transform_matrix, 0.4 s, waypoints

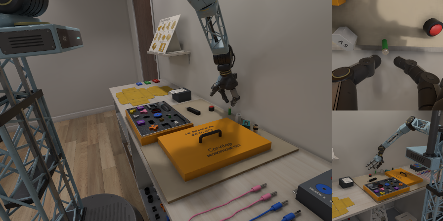R 895 160 848, 26 14 -96, -20 97 9, 24, tips 0 -25 176, 30 125 157, 0 22 178, -30 124 158. Base. Camera 353 -745 1242, 17 91 -39, 97 -22 -9
matrix: -0.945 -0.202 0.255 0.895 -0.170 0.975 0.144 0.160 -0.278 0.093 -0.956 0.848; gripper: 0.024; thumb: 0.000 -0.025 0.176; index: 0.030 0.125 0.157; middle: 0.000 0.022 0.178; ring: -0.030 0.124 0.158
base: 0.000 0.000 0.000

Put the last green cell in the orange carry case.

matrix: -0.946 -0.202 0.255 0.896 -0.169 0.975 0.144 0.158 -0.278 0.093 -0.956 0.817; gripper: 0.021; thumb: 0.000 -0.023 0.175; index: 0.030 0.122 0.160; middle: 0.000 0.019 0.177; ring: -0.030 0.123 0.159
